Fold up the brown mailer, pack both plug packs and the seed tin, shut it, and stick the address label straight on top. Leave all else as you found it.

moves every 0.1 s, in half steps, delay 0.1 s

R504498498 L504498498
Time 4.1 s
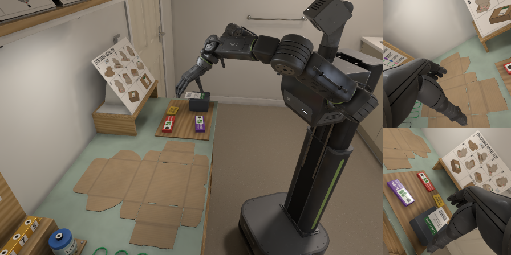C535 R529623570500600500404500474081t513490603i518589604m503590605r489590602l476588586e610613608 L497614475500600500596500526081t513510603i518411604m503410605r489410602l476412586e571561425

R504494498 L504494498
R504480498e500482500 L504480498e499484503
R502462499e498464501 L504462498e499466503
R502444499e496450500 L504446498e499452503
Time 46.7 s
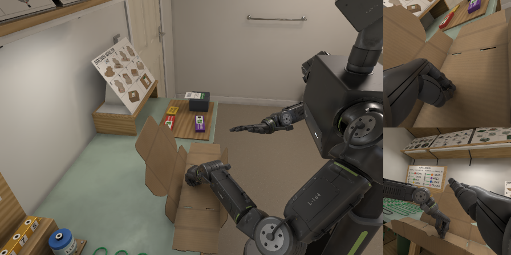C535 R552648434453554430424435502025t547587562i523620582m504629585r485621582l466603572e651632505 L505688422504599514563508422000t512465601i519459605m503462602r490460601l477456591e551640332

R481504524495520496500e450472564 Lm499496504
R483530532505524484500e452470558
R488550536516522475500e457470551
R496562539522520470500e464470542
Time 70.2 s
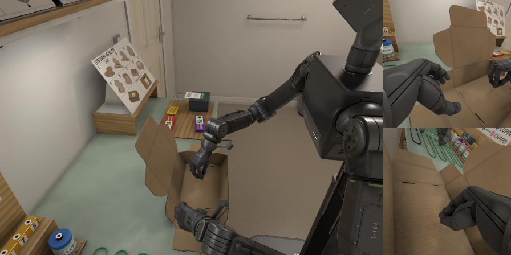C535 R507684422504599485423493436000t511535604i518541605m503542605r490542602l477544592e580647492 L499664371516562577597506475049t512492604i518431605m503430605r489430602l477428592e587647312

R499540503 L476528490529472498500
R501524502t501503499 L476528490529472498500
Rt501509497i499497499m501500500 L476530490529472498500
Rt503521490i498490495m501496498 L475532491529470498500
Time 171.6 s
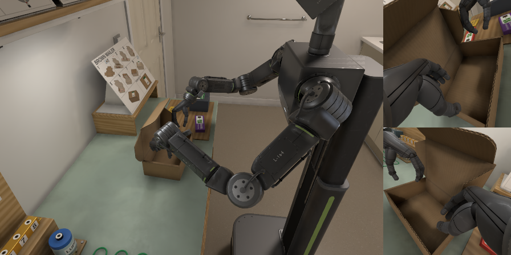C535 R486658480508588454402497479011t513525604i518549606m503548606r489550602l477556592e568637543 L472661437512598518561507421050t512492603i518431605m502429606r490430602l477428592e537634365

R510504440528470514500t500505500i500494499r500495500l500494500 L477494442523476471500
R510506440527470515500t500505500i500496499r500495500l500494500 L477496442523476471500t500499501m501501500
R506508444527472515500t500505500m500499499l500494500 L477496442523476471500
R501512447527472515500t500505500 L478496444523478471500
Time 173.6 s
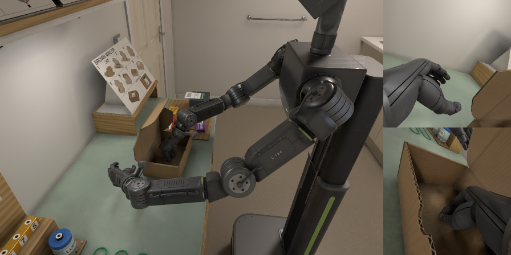C535 R474688455501599484416492447000t512538603i519540605m504539603r490541601l477544592e553641518 L436661417499536593600508498048t512491604i518430605m504430606r490430602l477428592e531633379

Rt504525485i497485492 L524502564504498500500
Rt505528483i497484491 L545500532501508497500
Rm500494498 L559502511500516496500
L565502510499520494500e538528465
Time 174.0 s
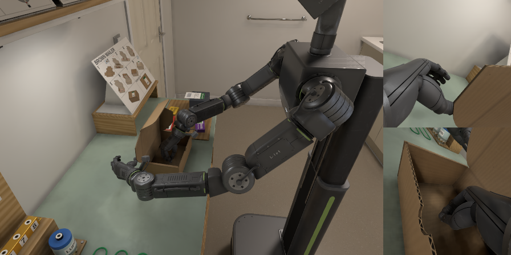C535 R474688455500599484416492447000t512539603i518540605m504539603r490541601l477544592e553641518 L439662428498530595600507500047t512490604i518430605m504430606r490430602l477428592e536640382

Ri497485492 L564502522499520494500t501502500e536526469
Rt505523485 L563500536499518494500t501504500
L553498551t502508500
L539498563t504512501
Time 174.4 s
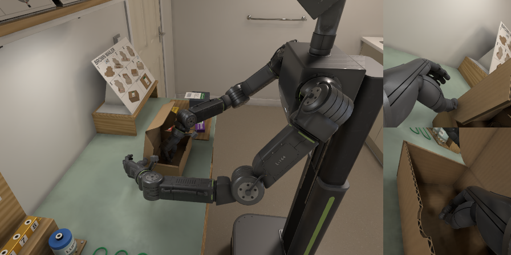C535 R474688455500599485416492447000t511543601i518539604m503538602r490539600l477544592e553641518 L450662431509531595599504490040t510482603i518430605m504430606r490430602l477428592e543645377

L520500569t504512501
L503500569
Rt505520488i498487493m501496499 L495500549500502500500
Rt503512493i499492496m501498500
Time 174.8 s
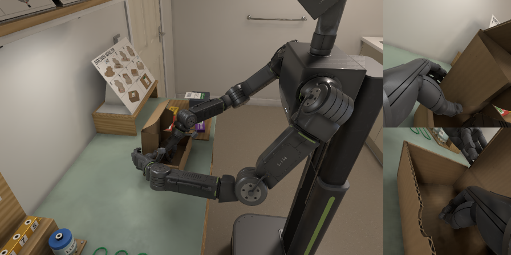C535 R474688455500599484416492447000t511543601i518539604m503538602r490540600l477544592e553641518 L453662442511531595599503488054t513496604i518430605m504430606r490430602l477428592e543646382

Rt501504498i500496499m501500502 L498498508t501498500
Rt500496501i500501501m501502503 Lt501497500
Rt499495501i498503501m500503503 Lt501495500
Rt499497500 Lt501495500
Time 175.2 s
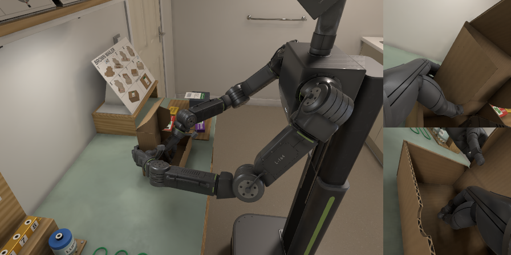C535 R474688455500599485416492447000t512541602i520539605m504538602r490539600l477544592e553641518 L453662444511531595599503487053t514496604i518430605m504430606r490430602l477428592e543646383

Ri500501500 L499500503t500499500i500503500m500503500r500503500l500503500
Rt499498500 L498500508t499500500i500509500m500509500r500508500l500509500
Rt498497500i501501501 L499500514t499501500i500512500m500512500r500512500l500512500
Ri501502501m499504503 L500500521i500512500m500513499r500512500l500512500
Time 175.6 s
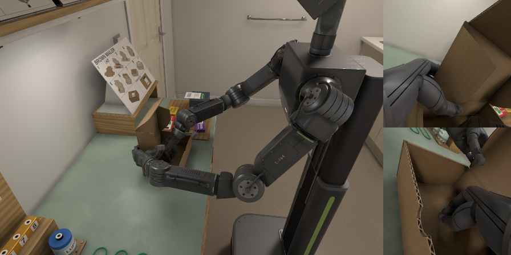C535 R474688455500599485416492447000t512539601i519540605m504537602r490539600l477544592e553641518 L453662444511531595599503487047t513495604i518436605m504436606r490435602l477434592e542646383

L501500522i500512500m500512499r500512500l500512500
Rt497497500i501502501 L501500522t501492500i500500499m500499499r500503500l500503500
L500500521t501482499i500501498m500498499
L501500515t502474497i499504498m500499499
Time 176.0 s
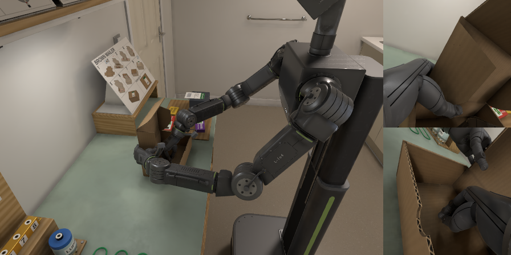C535 R474688455500599484416492447000t512539601i520540605m503537602r490539600l477544592e553641518 L452662447511531595599504487038t512495604i518445606m504446605r490446602l477446592e542646385

Rt497497500i502503501 Lt502479497i499507498m500503499r500502499
Rm499505504 Lt502483497i499513497m500508499l500502500
Lt501488497i500516495m500509498l500507500
Rt496496500 L500500500500500500500t501489497i500517495m500509498r500502500l500507500
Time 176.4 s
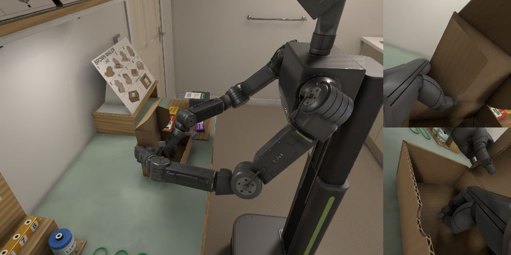C535 R474688455500599484416492447000t512539600i521540605m503537602r490539600l477544592e553641518 L452662449511531595599504488016t513475603i517447604m504447604r490446601l477444592e542646386

Rm498505504 Lt501490497i500513496m500507498l500507500
Ri501504501 Lt501489497i499510497m500505499
Lt502488497i499508498m500504500r500501500l500504500
Li499508498m500505500r500502500l500504500
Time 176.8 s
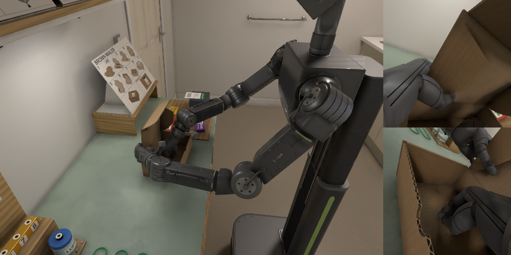C535 R474688455500599484416492447000t512538599i520540605m503537602r490539600l477544592e553641518 L452663450510530595599504488003t512470602i517456602m504454603r490448602l477452592e542646386

Ri502504501 Lt502490497i500509498m500505500
Rm498506504 Lt502489496i500510497m500506499
Lt502489496r500501500l501503499
Lt501492498i500505499m500505499
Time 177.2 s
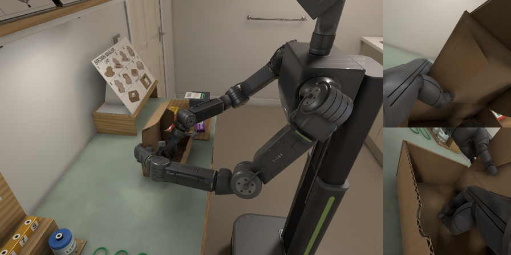C535 R474688455500599485416492447000t512538599i521540605m503536602r490539600l477544592e553641518 L452663449510530595599504488001t512471603i518458604m503457604r490450602l477454592e542646386

Lt501496499i500503499m500503499l501502499
L503500496t500498500i500501500m500501500l500501500
L502500495t500500499i500500499m500499499r500499500l500499500
L500500487t500500499i500499499m500498499r500498500l500498500
Rt496496500 L496500477t500501499i500498499m500498499r500497500l500498500
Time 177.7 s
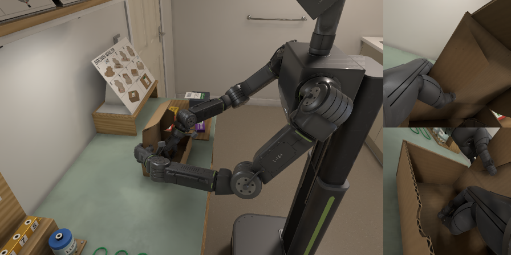C535 R474688455500599485416492447000t512538599i521540605m503536602r490539600l477544592e553641518 L452662449511530595599504488005t511473603i518457604m503455605r490450602l477453592e542646385

L491500459t501500500i500498500m500498500r500496500l500498500
L488500445t501503500i500493500m500493500r500494500l499494500
L485500431t501511501i500484501m500485500r500490500l500486499
R507514505 L485498422497500499500t501519500i499478500m501483500r500485500l500484500
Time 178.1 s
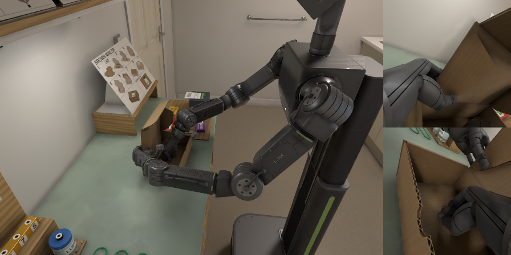C535 R474688455500599485416492447000t512537599i521540605m503537602r490539600l477544592e553641518 L451663442511531595599504488016t512478604i518451604m503449604r490444602l476448592e541645382

R509482504 L495490421487502500500t501525500i499478501m501482501r500487501l500480499
R513442502m498506504 L508482423471506502500t501521499i500481500m501483501r500482501l499482498
R521406505 L518474424463508504500t500516499i500483500m500481500r500481500l500483496
R534388509t500505499i501500500m499500500e498476542 L524470423459508504500t500509499i500485499m500481500r500482499l501486494
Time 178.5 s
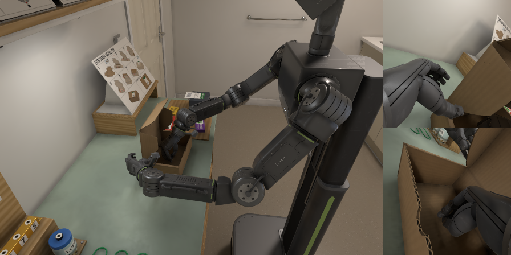C535 R475685455501599485416493447000t510535599i521541605m501541605r489542602l477544592e554641519 L450662429512537592599503486061t513501604i517426605m503429606r490428603l476427592e541643375

R547390515t503517494i499493497m500496498 L525470425459508504500i500490499r500489499
R552400520t505527487i497487494m501493496 L523474430461508503500l500495497
R539434517t504521490i496491495m501493496 L515482453471506502500
Rt501507498i500497499m501496498
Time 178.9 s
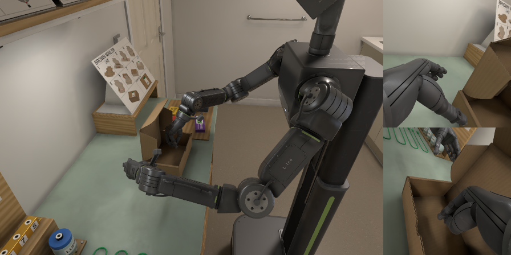C535 R481666457501599485415492447000t510544597i519536603m501542606r489542602l477544592e554637527 L454657416515559579598501481081t513510603i518411604m503411606r489410602l477413586e543638362

Rt501497503i504502500m500498499 L503498494l500501501
Rt500489506i505507502m500499500
R503498501 Ll500500501
Rm501499500 Ll500499500
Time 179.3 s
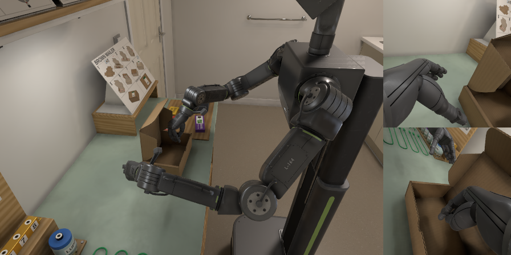C535 R483662458502599484415493447000t511545599i520538603m501543606r489542602l477544592e555637529 L454657412516564575598500480081t513510603i518411604m503411606r489410602l477413586e543637359

hold
R504498503m501500499 L504498503
R505496502t498493503 L503498505
Rm500499499
